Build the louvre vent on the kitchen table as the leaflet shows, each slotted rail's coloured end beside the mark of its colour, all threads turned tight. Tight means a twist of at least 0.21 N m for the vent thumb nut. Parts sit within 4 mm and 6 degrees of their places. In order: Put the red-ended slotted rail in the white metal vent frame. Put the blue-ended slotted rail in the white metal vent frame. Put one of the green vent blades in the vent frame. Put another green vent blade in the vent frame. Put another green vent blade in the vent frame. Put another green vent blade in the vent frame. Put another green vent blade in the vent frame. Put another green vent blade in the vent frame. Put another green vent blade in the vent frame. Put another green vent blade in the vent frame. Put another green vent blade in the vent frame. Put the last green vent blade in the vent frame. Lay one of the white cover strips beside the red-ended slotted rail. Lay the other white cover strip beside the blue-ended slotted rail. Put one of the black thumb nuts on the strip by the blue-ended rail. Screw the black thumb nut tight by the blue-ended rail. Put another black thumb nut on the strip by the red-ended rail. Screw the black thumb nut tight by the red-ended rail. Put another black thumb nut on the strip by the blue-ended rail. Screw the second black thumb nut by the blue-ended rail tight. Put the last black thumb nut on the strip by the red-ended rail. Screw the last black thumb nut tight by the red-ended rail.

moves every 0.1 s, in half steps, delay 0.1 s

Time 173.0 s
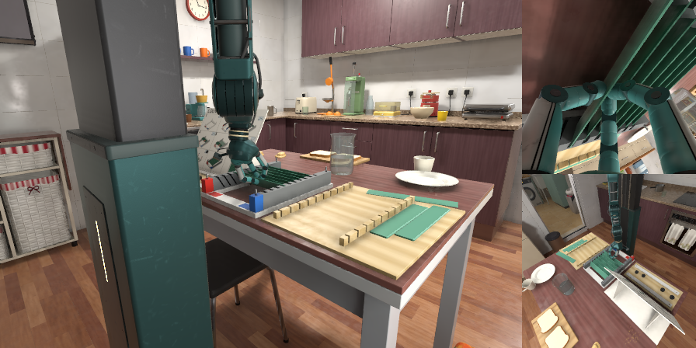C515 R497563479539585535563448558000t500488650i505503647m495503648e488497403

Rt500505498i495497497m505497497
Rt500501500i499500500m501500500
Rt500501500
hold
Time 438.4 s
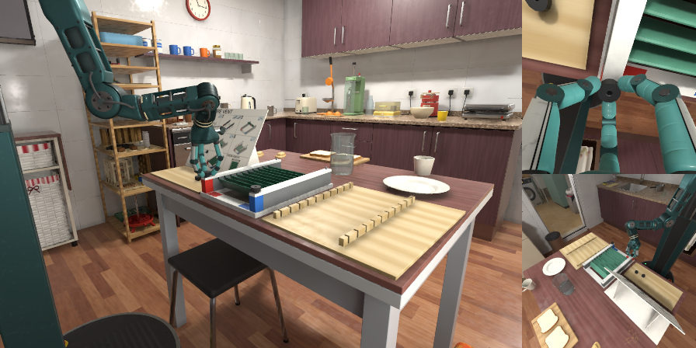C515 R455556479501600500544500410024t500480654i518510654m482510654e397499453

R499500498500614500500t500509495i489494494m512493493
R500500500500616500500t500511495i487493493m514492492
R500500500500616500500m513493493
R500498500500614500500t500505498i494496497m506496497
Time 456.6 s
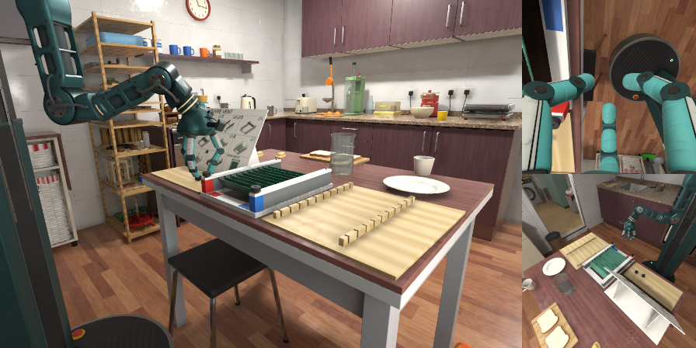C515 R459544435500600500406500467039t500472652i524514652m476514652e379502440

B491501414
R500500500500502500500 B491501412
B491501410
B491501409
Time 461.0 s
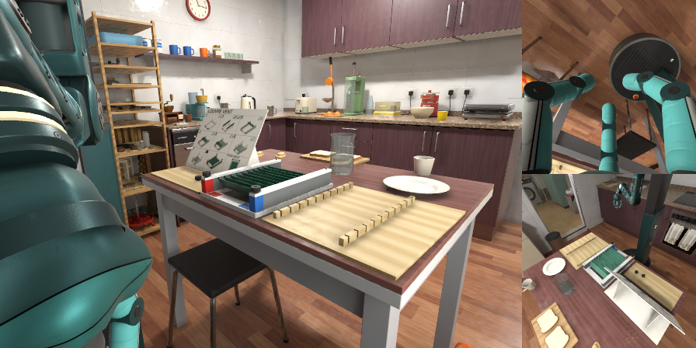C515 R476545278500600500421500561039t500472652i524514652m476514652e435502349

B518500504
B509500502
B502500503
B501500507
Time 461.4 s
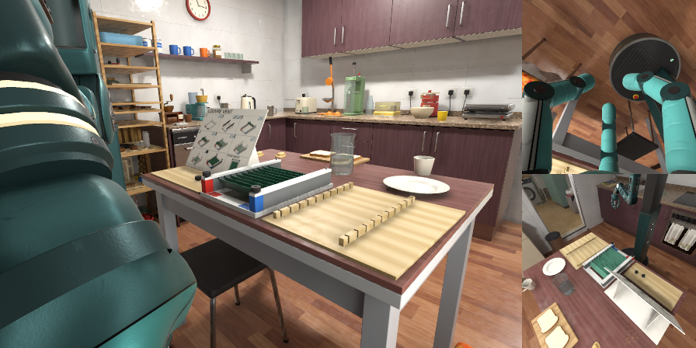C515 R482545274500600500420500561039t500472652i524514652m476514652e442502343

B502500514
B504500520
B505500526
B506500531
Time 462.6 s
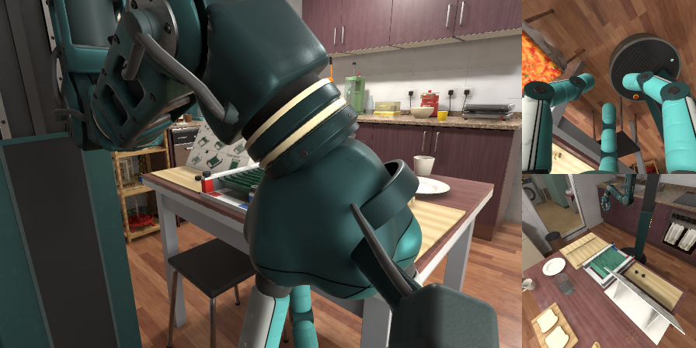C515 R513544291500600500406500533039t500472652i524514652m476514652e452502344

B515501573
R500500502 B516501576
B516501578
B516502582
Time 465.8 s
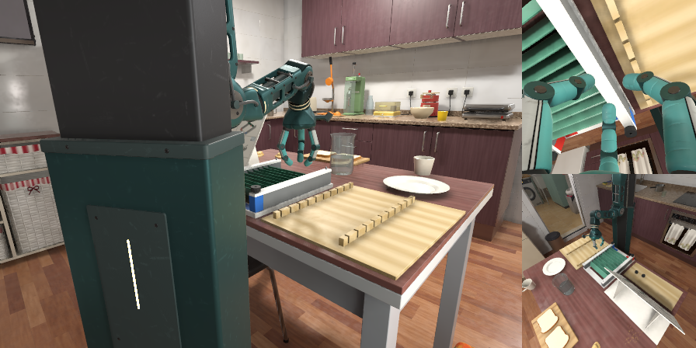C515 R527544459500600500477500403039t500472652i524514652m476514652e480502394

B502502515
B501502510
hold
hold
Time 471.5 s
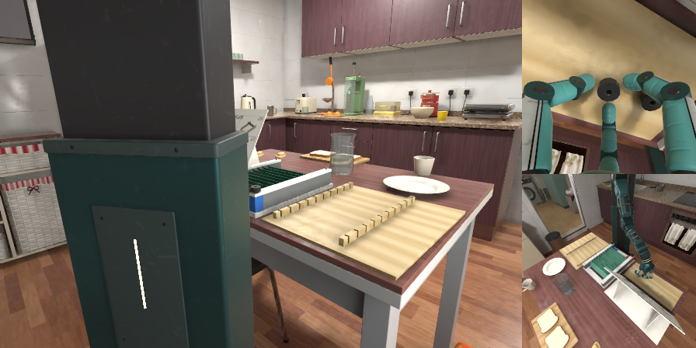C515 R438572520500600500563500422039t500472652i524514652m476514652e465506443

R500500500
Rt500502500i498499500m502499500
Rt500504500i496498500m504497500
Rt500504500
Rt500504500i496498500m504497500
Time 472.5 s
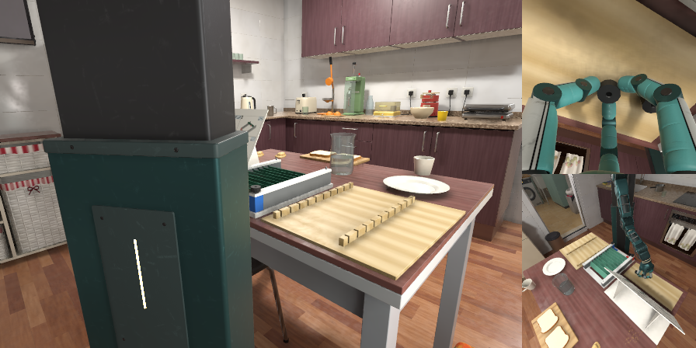C515 R438572520500600500563500422025t500479653i518510653m482510653e465506443

Rt500510496i487493493m513493493
Rt500514494i483490490m517490490
Ri484491491
hold
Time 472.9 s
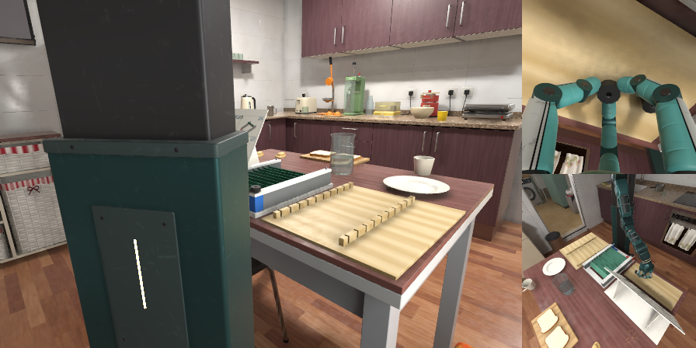C515 R438572520500600500563500422022t500480652i517510652m484509652e465506443

Ri485491492m515491491
hold
R500498500
R500484500
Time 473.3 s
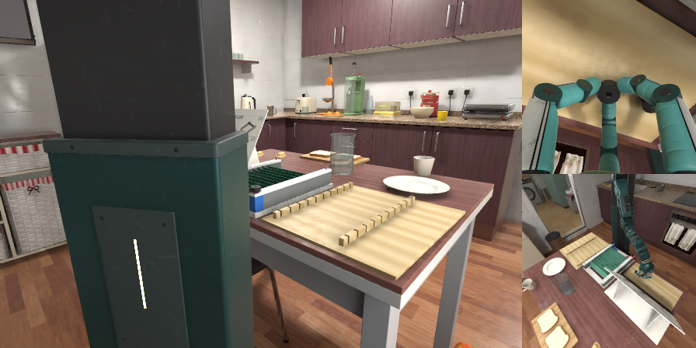C515 R438572520500600500563500422022t500480652i517510652m484509652e465506443

R500468500
R500442502
R504422500
R520414496
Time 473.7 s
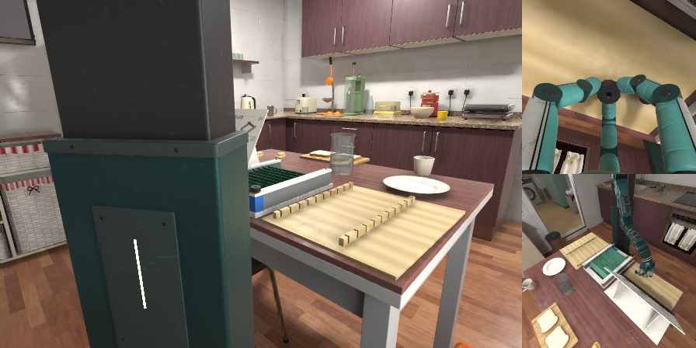C515 R438566520500600500563500422022t500480652i517510652m484509652e465507442

R544424489500498500500
R574452483500496500500
R598480478
R610498476498496500500
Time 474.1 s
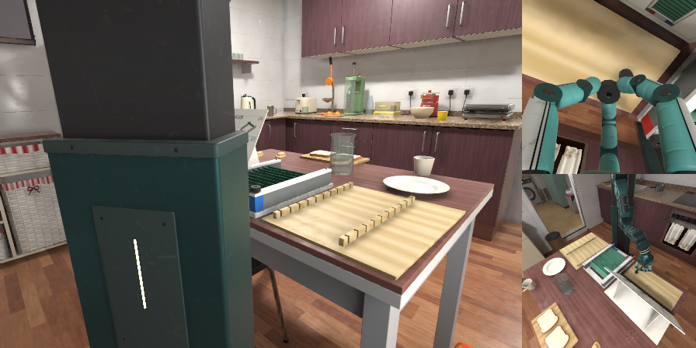C515 R446551518500600501564501423022t500480652i517510652m484509652e469508441

R610500476498496500500
R610500474
R610500474
R610502474
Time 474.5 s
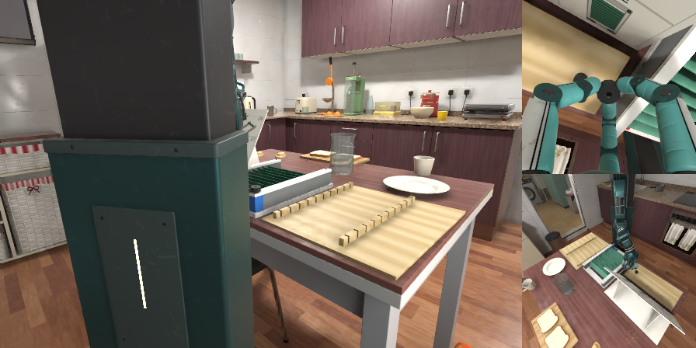C515 R466551514500600501566501425022t500480652i517510652m484509652e479511436

R610500476500498500500
R610500474
R610500474
R610500474498498498500
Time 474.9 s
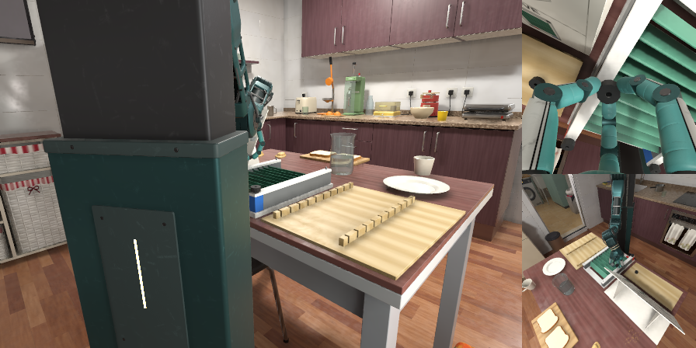C515 R491551509499600501566501425022t500480652i517510652m484509652e488512434

R610500476498496498500
R610500476500494500500
R610500476500490500500
R610498474498484498500
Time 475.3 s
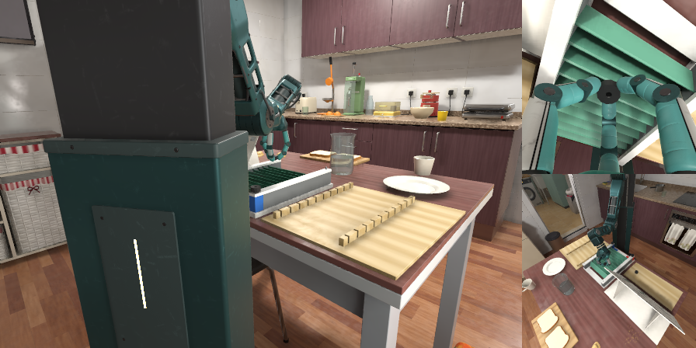C515 R513551504499600501568501427022t500480652i517510652m484509652e498511433

R610498474498478498500
R610498476500468500500i486490492m514491492
R608500476500460500500i486490492m514491492
R604500478500456500500i486490492m514491492
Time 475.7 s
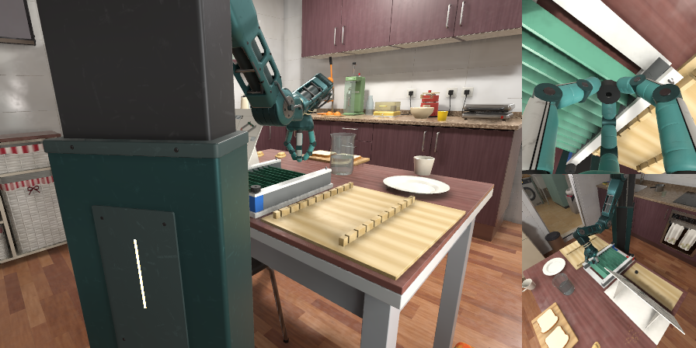C515 R536551498500600500579500438022t500480652i517510652m484509652e510504436

R592504478500458498500i486490492m514491492
R562514485500470498500i486490492m514491492
R530524491500484500500i486490492m514491492
R508518498i486490492m514491492
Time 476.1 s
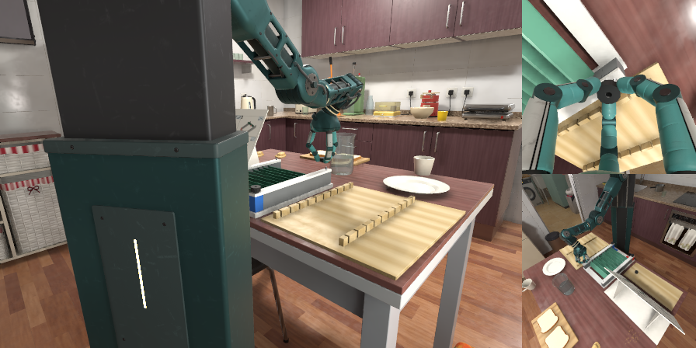C515 R553551495500600500592500461022t500480652i517510652m484509652e524492440

Ri486490492m514491492
Ri486490492m514491492
Ri486490492m514491492
R500502500i486490492m514491492
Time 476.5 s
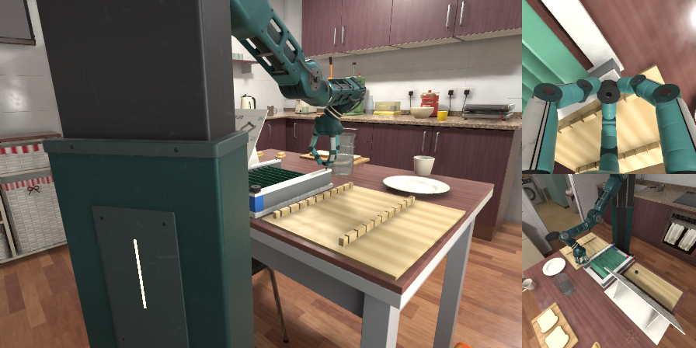C515 R555554494499600500593501464022t500480652i517510652m484509652e526490441

R500504500i486490492m514491492
R502508500500500502500i486490492m514491492
R502512500i486490492m514491492
R500512500500502500500i486490492m514491492
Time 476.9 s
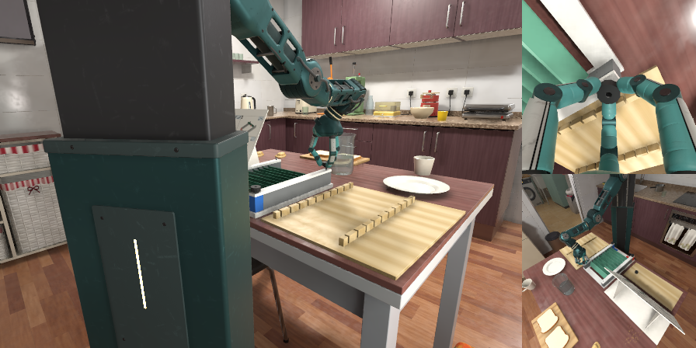C515 R555555494499600500593501464022t500480652i517510652m484509652e526489441

R500508500502516500500i486490492m514491492
R500502500502532500500i486490492m514491492
R500502500500540500500i487490492m514490492
R500502500500542500500i486490492m514490492
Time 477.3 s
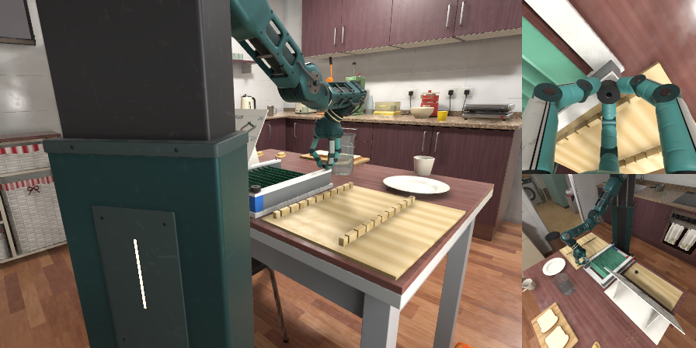C515 R555556494499600501587502451022t500480652i517510652m484509652e525492440

R500502500500542500500i486490492m514490492
R500502500500540500500i487490492m514490492
R500502500500526500500i487490492m514490492
Ri487490492m514490492
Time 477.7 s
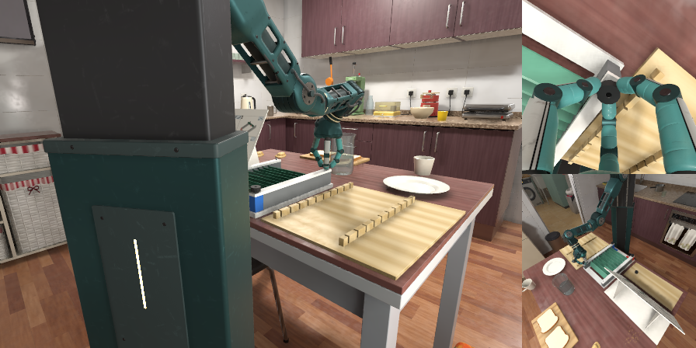C515 R555557494499600501571502429022t500480652i516510652m484509652e521498435

Ri487490492m514490492
Ri487490493m514490492
Rt500509496i490492495m511493495
Rt500503499i496497499m504497499
Rt500499500i501500500m499500500
Rt500499500
Rt500498500i501501500m498501500
Rt500498500i502501500m498501500
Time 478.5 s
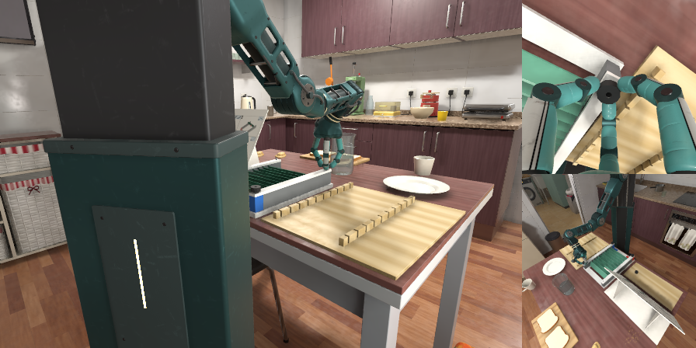C515 R555557494499600501569502428025t500478652i518510652m482510652e521499435

Rt500498500
hold
R498498500i501501500m498501500
R498494500498500498500t500499500i501501500
R498492502498496498500t500501500m499500500
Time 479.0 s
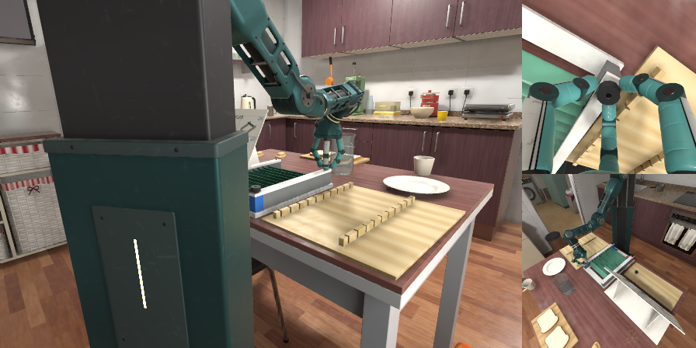C515 R555557494499600501569502428029t500476652i520511652m480511652e521499435

R500494502498476498500t500501500
R500496502500454500500t500502500i498499500m502499500
R500498500500440500500t500504500i496498500m504498500
R500500500500450500500t500504500m504498500
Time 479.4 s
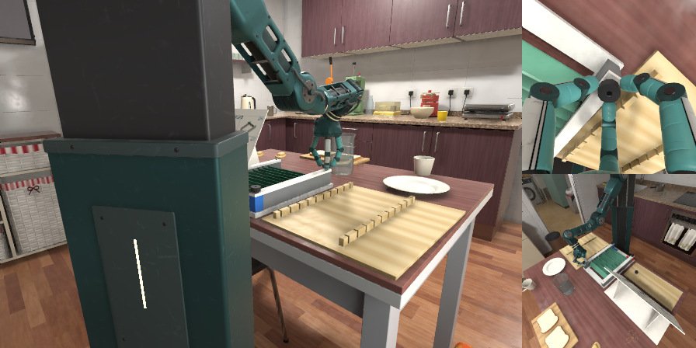C515 R555556494500600500580500440030t500477652i520512652m480512652e522496437

R500500500500508500500t500504500i496498500m504498500
R500500500500574500500t500501499i498499499m503498498
R500500498500610500500t500505498i494497497m508495496
R500500498500618500500t500508496i490494495m512493494
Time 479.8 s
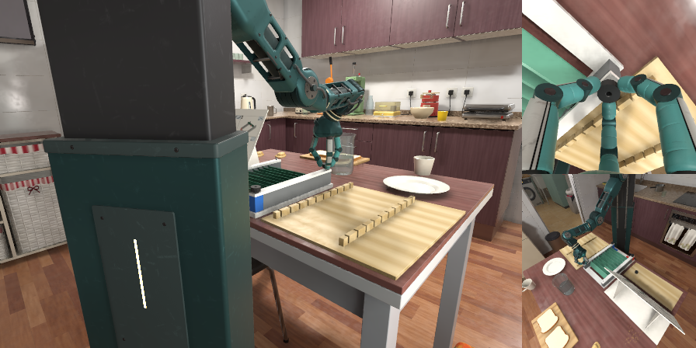C515 R555556494500600500579500438025t500479653i518510653m482511653e522496437

R500500500500618500500t500509496i490494495
R498498500500620500500t500507497i493496496m508495496
R498498500502620498500t500502499i498499499m502499499
R498498500502602498500t500499500i501501500m499500500
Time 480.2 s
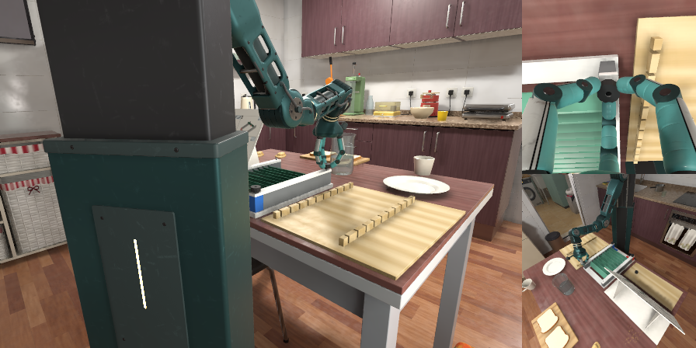C515 R555556494499600499507499400022t500480652i517510652m483510652e512507429

R500498500502526500500t500498500i502501500m498501500
R500500500500440500500t500498500i502501500m498501500
R500500500498392500500t500498500
R500502500500382500500
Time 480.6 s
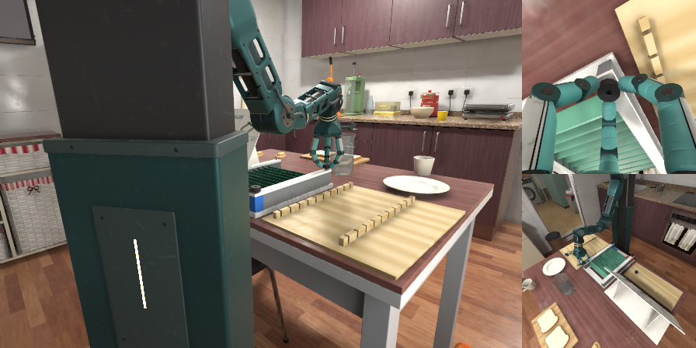C515 R555556494500600500484500401027t500478652i519511652m481511652e509509428

R500500502500382502500
R500500502500382502500t500503500i499499500m502499500
R500498502500382502500t500505500i497498500m504498500
R500498500500396502500
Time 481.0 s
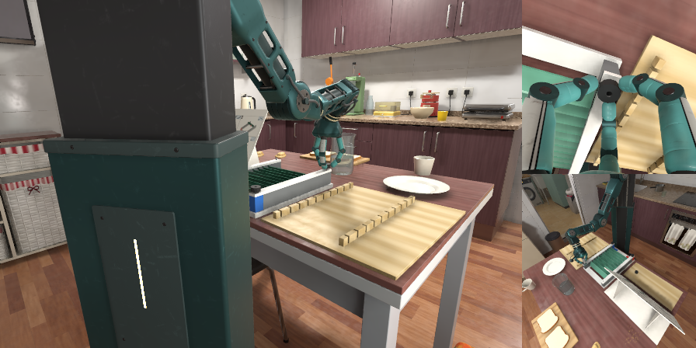C515 R555556494501600499562499422028t500477652i519511652m481511652e519500434

R500498500502472502500t500499500i497498500m501500500
R500498500500560500500t500503498i497498498m504498497
R500500498500608500500t500507497i493496496m510494495
R498498500500618500500t500510496i491495495m512493494
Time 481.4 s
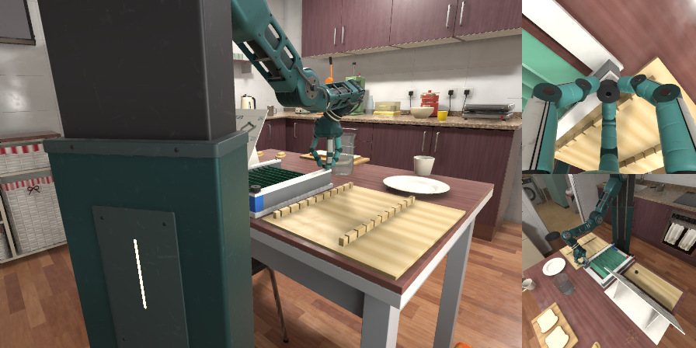C515 R555556494500600500584500446025t500478653i517510652m482511653e522496437

R498498500500618500500t500510496i491495495
R498498500500618498500t500507497i493496497m508495496
R498498500502620498500t500502499i498499499m502499499
R498498500502604498500t500499500i501500500m499500500
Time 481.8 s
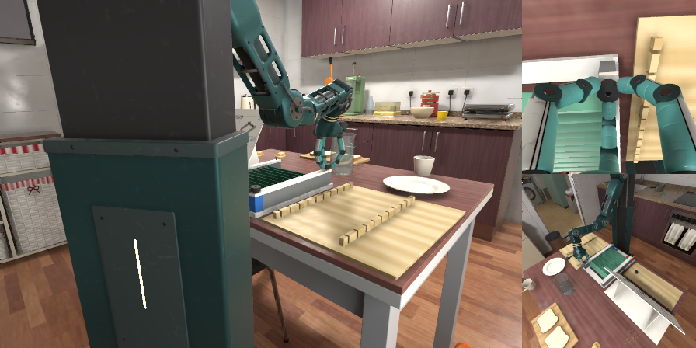C515 R555556494499600499507499400022t500480652i517510651m483510652e512507429

R500498502502526498500t500498500i501501500m499501500
R500500500500440498500t500498500i501501500m498501500
R502500500500392498500
R502500500500382500500
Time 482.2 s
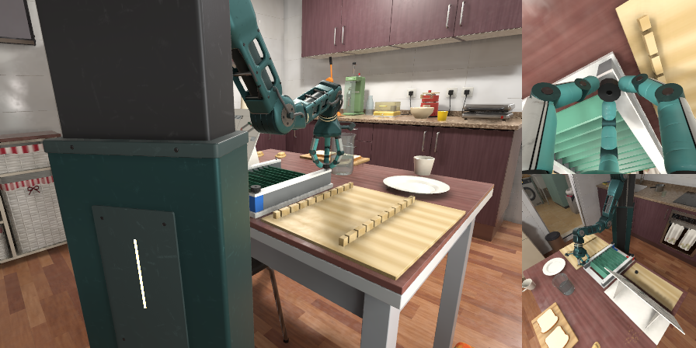C515 R555556494500600500484500401027t500478652i519511652m482510652e509509428

R502500502500382500500
R500500502500382500500t500503500i499499500m502499500
R500498500500382500500t500505500i497498500m503498500
R500498500500396502500
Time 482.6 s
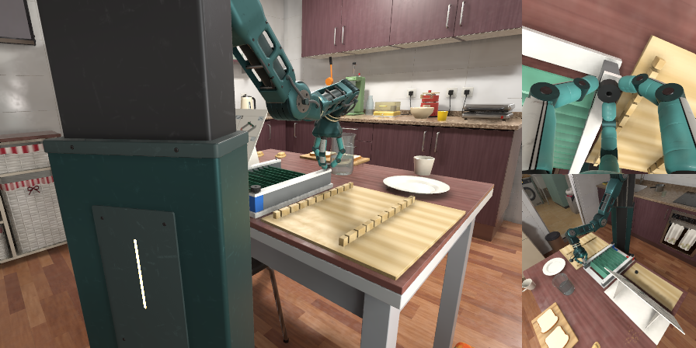C515 R555556494501600500562499422028t500477652i519511652m481511652e519500434

R500498502500474502500t500499500i501500500m501499500
R500500500500560500500t500503498i496498498m504498498
R500500498500608500500t500507497i492496496m509495495
R498498500500618500500t500510496i489494495m511493494
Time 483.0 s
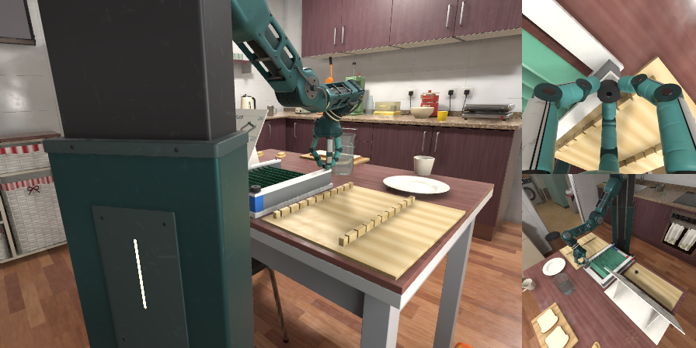C515 R555556494500600499579499438025t500479653i518510652m482510653e522496437

R498498500500618500500
R500498500502620498500t500507497i492496496m508496496
R500498500502620498500t500502499i498499499m502499499
R500498500500604498500t500499500i501500500m499500500
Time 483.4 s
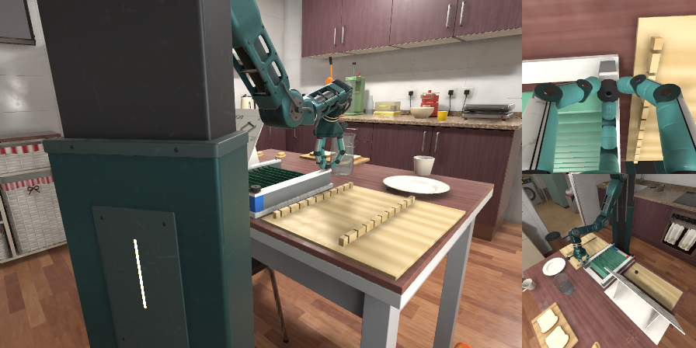C515 R555556494499600499507499400022t500480652i517510652m483510652e512507429

R500498502500526498500t500498500i502501500m499501500
R500500500500440498500t500498500m499501500
R500500500500392500500
R502500500500382500500
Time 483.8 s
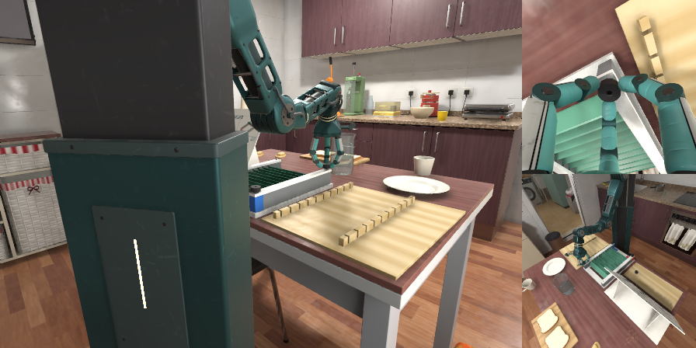C515 R555556494500600499485499401027t500478652i519511652m482510652e509509428

R502498502502382502500
R500500502502382502500t500503500i499499501m501499501
R500498500500382502500t500505500i497498501m503498501
R498498500500396502500t500505500m499500500
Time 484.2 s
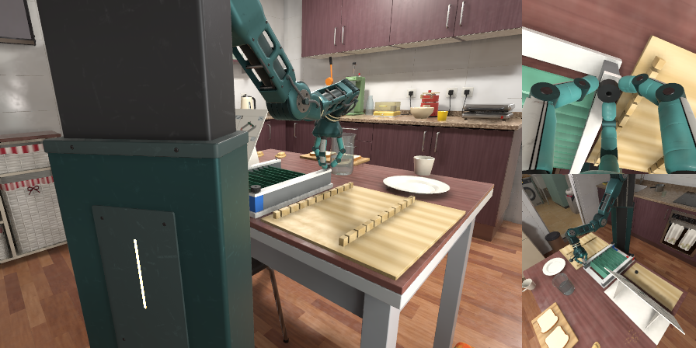C515 R555556494500600500562500422027t500477652i519511652m481511652e519500434

R500498500500474500500t500500499i496497500
R500500500500558500500t500504498i496497497m505497497
R500500498500608500500t500507496i492496495m512493495
R498498498500620500500t500511496i489494494m514492494
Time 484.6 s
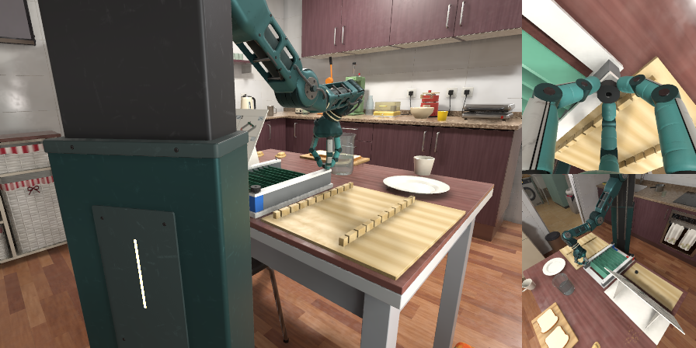C515 R556556494500600500579499438025t500479652i517510653m481511652e522496437

R498498500500620500500m512493495
R498498500500620500500t500507497i492495496m508495496
R498498500502620498500t500502499i497498499m503498499
R498498500502604498500t500499500i501500500m499500500
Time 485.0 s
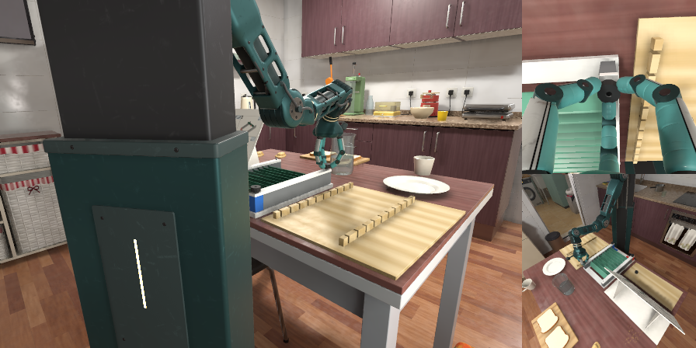C515 R555556494499600499508499400022t500480652i517510652m483510652e512507429

R498498500502528498500t500498500i501501500m499501500
R500500500500444498500t500498500i502501500m498501500
R502500500500394498500
R502500502500382500500
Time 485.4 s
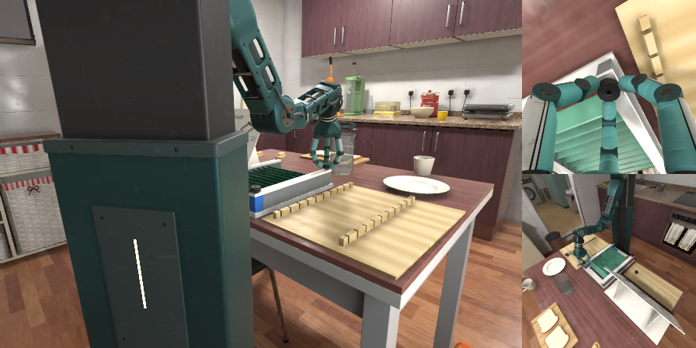C515 R555556494500600500476500403026t500478653i519511653m482510652e509509428

R502498502500380500500
R502498502500382500500t500503500i497498500m502499500
R502498500500382502500t500505500i495497500m504498500
R500498500500390502500t500505500
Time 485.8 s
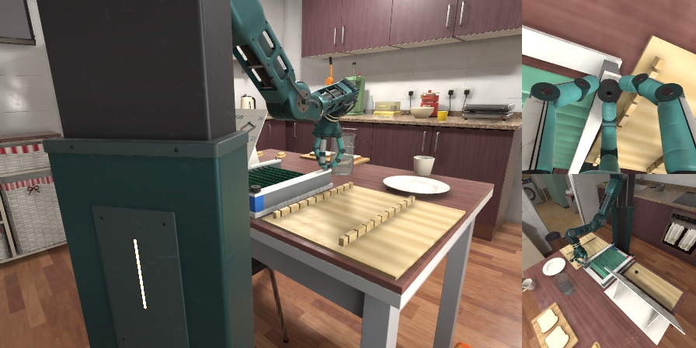C515 R555556494501600499563499422027t500478652i519511653m481511652e519500434

R498498500502428502500t500501500i499499500m501500500
R498500500500472502500t500504498i494497497m505497498
Rt500507496i490494494m510494495
R498500500500500500500t500509496i488493494m511494494
